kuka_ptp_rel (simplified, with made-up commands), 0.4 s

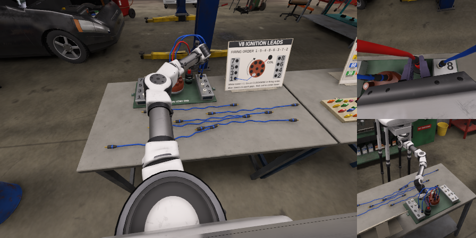R joints -9 93 98 53 -57 -61 -66, 1044 -168 145, 70 12 -70, 18 -98 1, 15. Torso joints 686. Base. Head -6 52. Camera 245 -8 611, 61 -6 -79, -11 -99 0

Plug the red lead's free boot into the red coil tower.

PTP_REL {A1 0.45, A2 -0.14, A3 2.82, A4 -0.53, A5 -1.04, A6 1.89, A7 -1.30}
GRIP(0.4)
SET_torso({t1 -3.2})
